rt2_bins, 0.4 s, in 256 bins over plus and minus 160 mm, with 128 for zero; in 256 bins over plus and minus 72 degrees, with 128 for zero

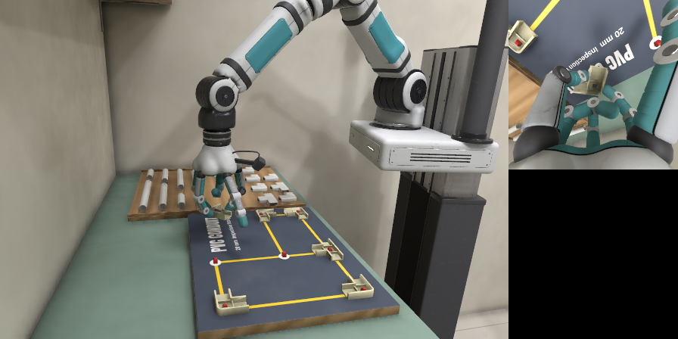R 554 312 80, 0 -1 -100, 97 25 0, 30, tips 0 -23 147, 111 -36 130, 14 19 146, -14 19 147, 20 6 93. Base. Camera 468 1035 387, 1 -96 -28, -100 -1 3

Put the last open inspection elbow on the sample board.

0 119 203 126 128 128 69 230 128 128 128 128 128 128 128 128 128 128 128 128 128 128 128 128 128 128
